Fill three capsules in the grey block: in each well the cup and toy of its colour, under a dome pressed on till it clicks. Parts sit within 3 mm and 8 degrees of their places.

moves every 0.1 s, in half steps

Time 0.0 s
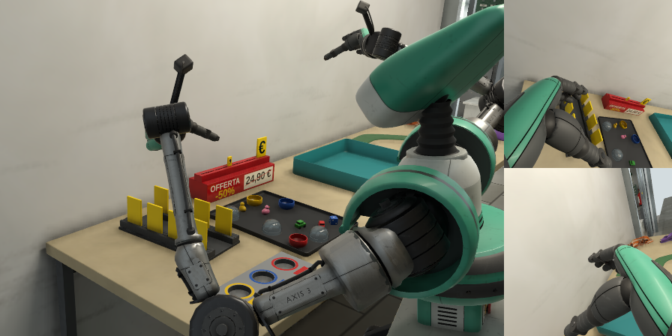C519 R557545635433543561551467579096t515488623i521606624m504606625r487607622l472604602e655565585 L470576516550543575584494446096t515512623i521394624m504394625r487393622l472396602e494622421

hold
B498499502
B494495507
B487490514
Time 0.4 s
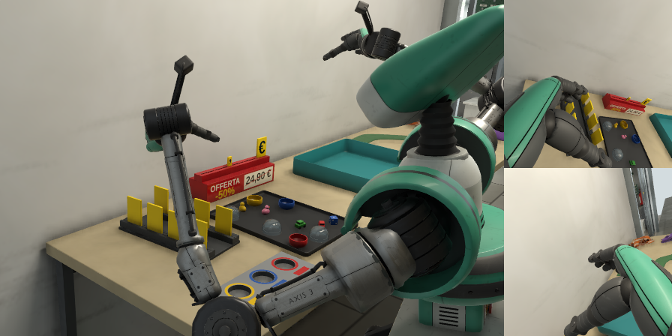C519 R555545634432543560550467580096t515488623i521606624m504606625r487607622l472604602e655565585 L470577515550543575585494447096t515512623i521394624m504394625r487393622l472396602e495622420

B481485522
B474481529
B469476536
B465472542
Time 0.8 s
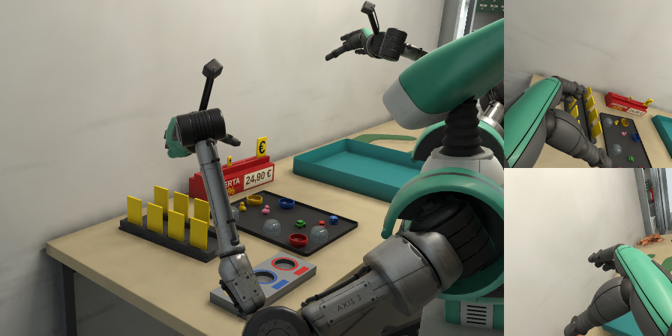C519 R556545633428543554543467584096t515488623i521606624m504606625r487607622l472604602e659565592 L481576507543543579589494455096t515512623i521394624m504394625r487393622l472396602e512622415

B461469546
B458466550
B456464552
B455463554
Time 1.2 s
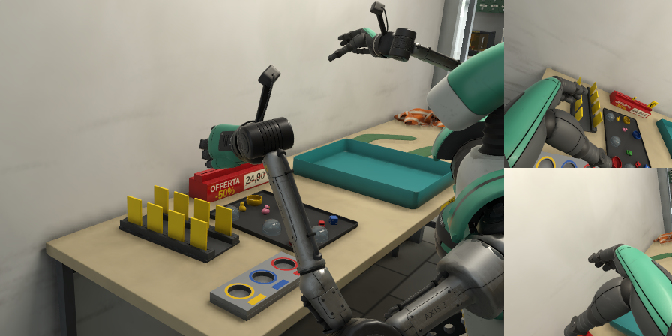C519 R557545632421543544531467589096t515488623i521606624m504606625r487607622l472604602e663565605 L500576496532543585594495468096t515512623i521394624m504394625r487393622l472396602e542622410

B454463554
B454464554
B456465552
B459467549
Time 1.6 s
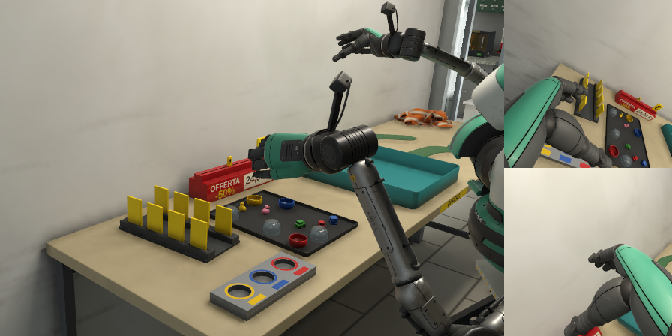C519 R557545630415543531518467593096t515488623i521606624m504606625r487607622l472604602e666565620 L521576488519543588598495482096t515512623i521394624m504394625r487393622l472396602e576622409

B462469545
B466473540
B471477534
B477482527
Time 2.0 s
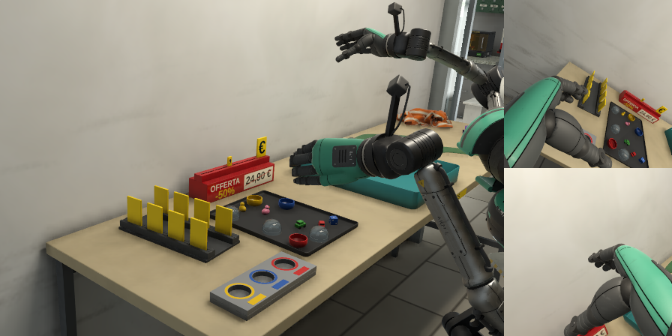C519 R558545630412542522508467594096t515488623i521606624m504606625r487607622l472604602e667565631 L537576484509543590600495493096t515512623i521394624m504394625r487393622l472396602e601622411

B483487520
B489492512
hold
hold
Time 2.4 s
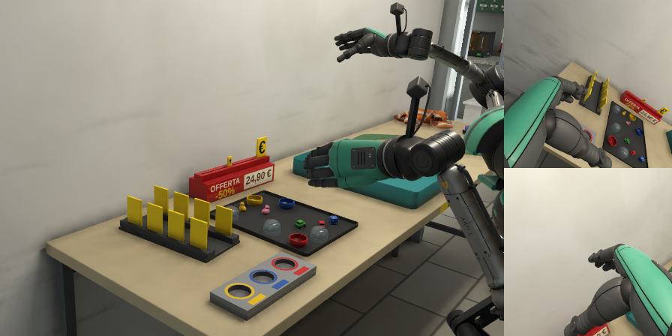C519 R558545630412543519505467594096t515488623i521606624m504606625r487607622l472604602e667565636 L542576484506543590600495496096t515512623i521394624m504394625r487393622l472396602e610622413

hold
hold
hold
hold
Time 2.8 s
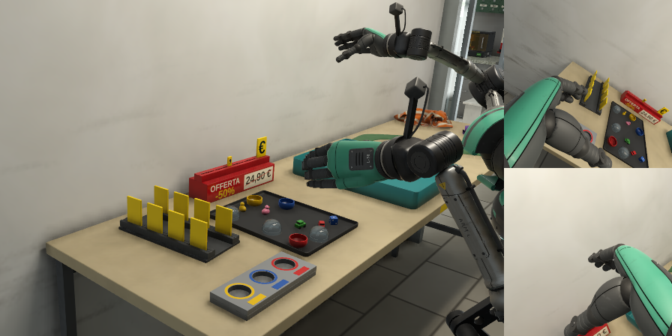C519 R557545629412543519505467594096t515488623i521606624m504606625r487607622l472604602e667565635 L541576483506543590600494496096t515512623i521394624m504394625r487393622l472396602e610622413

hold
hold
hold
Rm500498500
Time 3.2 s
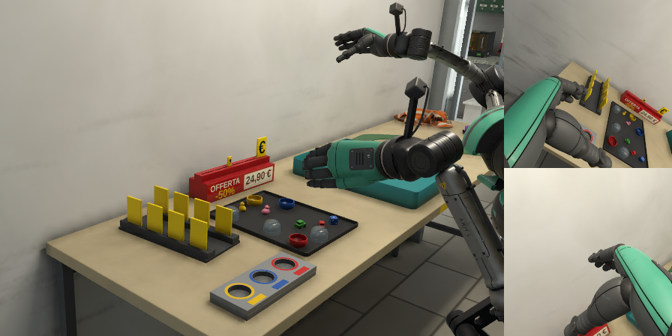C519 R557545629412543519505467594096t515488623i521606624m504606625r487607622l472604602e667565635 L541576483506543590600494496096t515512623i521394624m504394625r487393622l472396602e610622413

Ri498500500m500481499r500489501l500498501
Ri496500500m500456485r500458494l502476507
Ri495500500m502444462r502436467l506446496
Rm502457456r503448447l507438468
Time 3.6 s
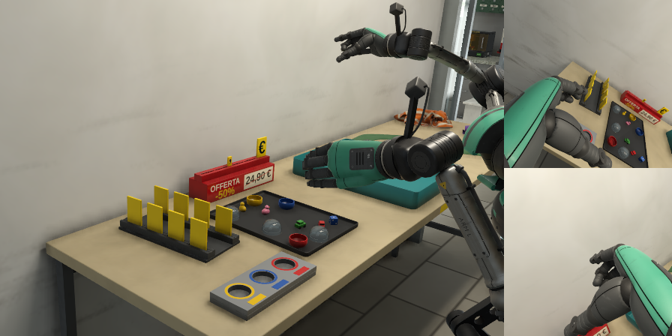C519 R557545630412543519505467594076t515488623i517605624m505553601r488551604l476564606e667565635 L541576483506543590600494496096t515512623i521394624m504394625r487393622l472396602e610622413

Ri498500500m502481468r502477454l504461454
Rr501497475l502488462
Rm500499494r500500493
Ri499499500m500500495r500499497l501500495
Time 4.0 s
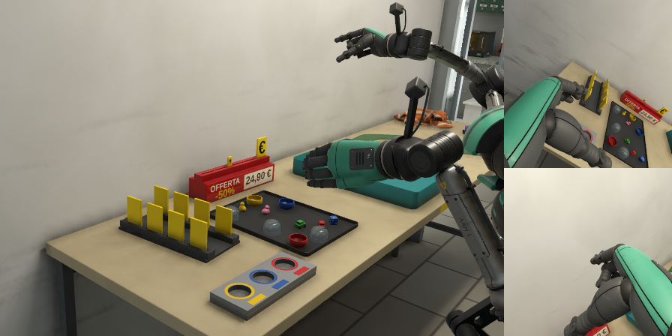C519 R557545630412543519505467594071t515488623i516605624m506543577r490540568l479539561e667565635 L541576483506543590600494496096t515512623i521394624m504394625r487393622l472396602e610622413

R498508501t500506501i499494501l500500498
R496522501499498498500t500511501i500489501r500500499
R494544502498494494500t500512501i500486501l500500499
R493566505496490491500t500513500i500487500
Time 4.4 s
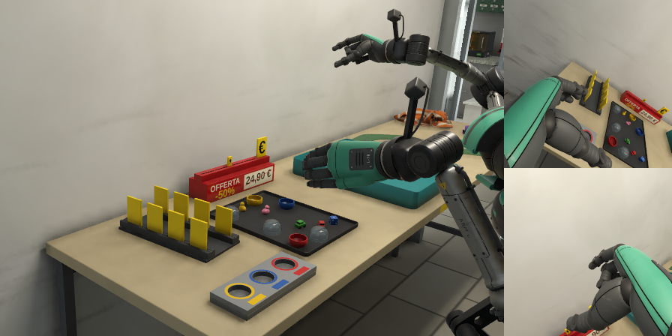C519 R556551630412545517502468595053t515499624i515592625m506544574r490540566l478539560e668566635 L541576483506543590600494496096t515512623i521394624m504394625r487393622l472396602e610622413

R490584506497488486500t500511500i500494500
R486598508495486483500t500506500i500495500e530502490
R483604507494484481500t500506500i500494500e528498489
R483606507493482481500t500514499i501484499m500500497r500500497l501500498
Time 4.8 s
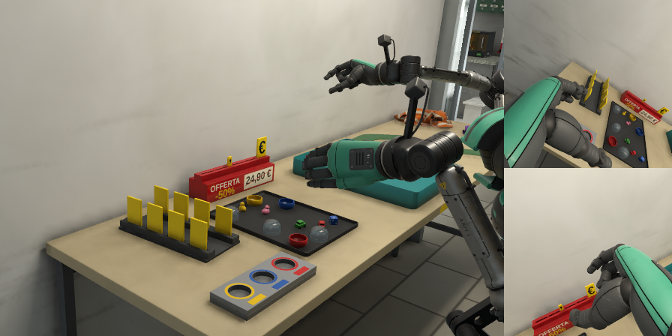C519 R554571630417555506488472595040t515509624i515583625m506544574r490540566l478539560e674567634 L541576483506543590600494496096t515512623i521394624m504394625r487393622l472396602e610622413

R485606506494482481500t500506500i500495500m500500499r500500499l501500500
R486608508494482479500t500498500i500504500m500500501
R484608509493480477500m500500502r500500501l500500501
R482606509493480477500
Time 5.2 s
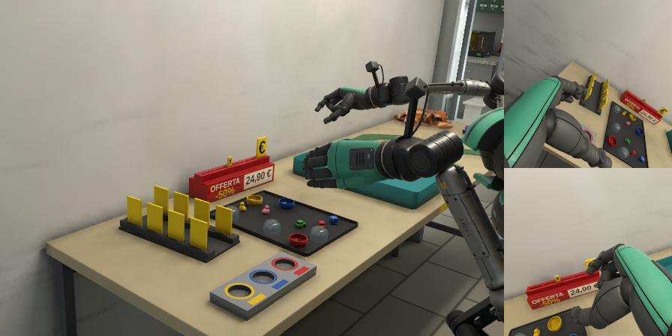C519 R551593631426566492472479594038t515510624i515584625m506544574r490540566l479539560e676567633 L541576483506543590600494496096t515512623i521394624m504394625r487393622l472396602e610622413

R481606507494480479500
R483608507494482479500t500499500
R483608507494482479500
R481608507492482480500
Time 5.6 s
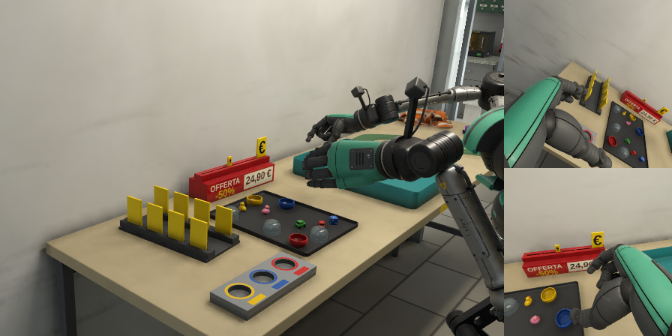C519 R548615632438576480457489590040t515509624i515584625m506544574r490540566l479539560e672568635 L541576483506543590600494496096t515512623i521394624m504394625r487393622l472396602e610622413

R480606508493482481500
R476604510495484483500
R471594509496486484500
R469580508497490488500
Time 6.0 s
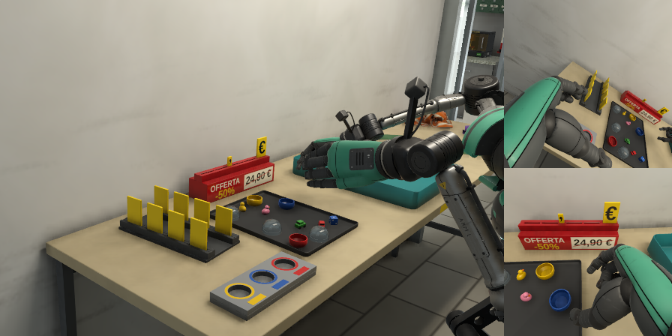C519 R543636634450581470447498585040t515509624i515584625m506544574r490540566l479539560e663572638 L541576483506543590600494496096t515512623i521394624m504394625r487393622l472396602e610622413

R469558508497494493500
R469536508499496496500
R477516507 L502498499
hold
